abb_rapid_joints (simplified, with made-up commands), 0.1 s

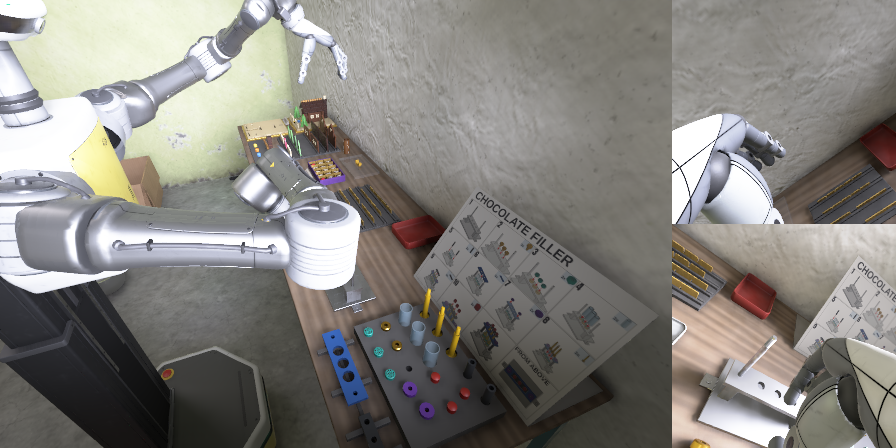R joints 77 37 -78 119 -135 100 -74, 505 -52 128, 0 -6 -100, 98 -20 1, 20, tips 16 25 122, 17 76 123, 7 47 80, -11 43 71. L joints 80 65 -42 112 73 -97 60, 656 251 473, 0 0 -100, -100 0 0, 104, tips 9 10 133, 25 -112 135, 6 -113 135, -11 -113 131. Torso joints 744. Base. Camera 371 -698 697, 24 76 -60, 94 -33 -4
T_ROB_R: MoveAbsJ [76.7,37.3,-78.0,119.3,-134.5,99.8,-74.2], v10, fine, tool0;
T_ROB_R: g_MoveTo 20.0;
T_ROB_R: Set_thumb [15.5,25.3,122.1];
T_ROB_R: Set_index [17.3,76.3,123.5];
T_ROB_R: Set_middle [6.5,46.7,79.8];
T_ROB_R: Set_ring [-11.0,43.5,71.4];
T_ROB_L: MoveAbsJ [79.6,65.4,-42.2,112.5,73.2,-97.1,59.5], v10, fine, tool0;
T_ROB_L: g_MoveTo 103.7;
T_ROB_L: Set_thumb [8.8,9.9,133.1];
T_ROB_L: Set_index [24.9,-112.5,134.8];
T_ROB_L: Set_middle [6.5,-112.5,135.3];
T_ROB_L: Set_ring [-11.4,-113.3,131.3];
Set_torso [744.1];
Set_base [0.0,0.0,0.0];

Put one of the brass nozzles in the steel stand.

T_ROB_R: MoveAbsJ [75.7,35.1,-77.1,121.0,-136.0,99.4,-70.5], v200, fine, tool0;
T_ROB_R: g_MoveTo 19.0;
T_ROB_R: Set_thumb [15.5,25.9,122.1];
T_ROB_R: Set_index [17.3,76.2,123.5];
T_ROB_R: Set_middle [6.3,47.4,79.5];
T_ROB_R: Set_ring [-11.0,43.9,71.1];
T_ROB_L: MoveAbsJ [79.6,65.3,-42.2,112.5,73.1,-97.0,59.6], v10, fine, tool0;
Set_base [-0.1,-0.2,0.0];
